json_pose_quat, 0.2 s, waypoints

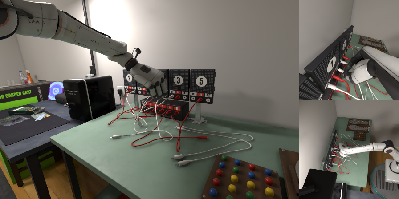R 806 -32 911, 43 0 -90, -1 -100 0, 0, tips 29 52 176, 29 68 175, 9 62 104, -14 58 93, -30 56 83. Base. Camera 224 -402 1097, 77 58 -28, 59 -81 -6
{"arm": {"position": [0.806, -0.032, 0.911], "rotation": [0.000, -0.976, 0.005, -0.219], "gripper": 0.000, "thumb": [0.029, 0.052, 0.176], "index": [0.029, 0.068, 0.175], "middle": [0.009, 0.062, 0.104], "ring": [-0.014, 0.058, 0.093], "little": [-0.030, 0.056, 0.083]}, "base": [0.000, 0.000, 0.000]}

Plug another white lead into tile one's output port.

{"arm": {"position": [0.805, -0.030, 0.906], "rotation": [0.002, -0.976, 0.004, -0.216], "thumb": [0.028, 0.050, 0.178], "index": [0.029, 0.062, 0.173], "little": [-0.031, 0.056, 0.083]}}
